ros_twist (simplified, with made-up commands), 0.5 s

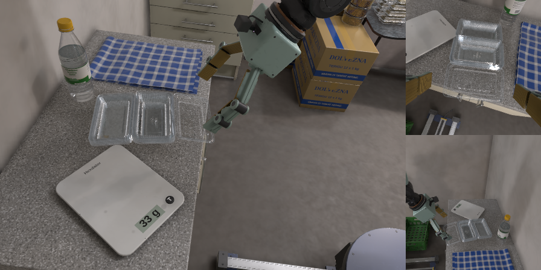R 810 -176 87, 55 10 -83, 17 -99 0, 176. Camera 808 385 575, 0 -68 -73, -99 -9 9

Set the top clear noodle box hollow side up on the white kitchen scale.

twist: {linear: {x: 0.068, y: 0.003, z: -0.092}, angular: {x: 0.00, y: 0.00, z: 0.04}}
gripper: {position: 0.176}
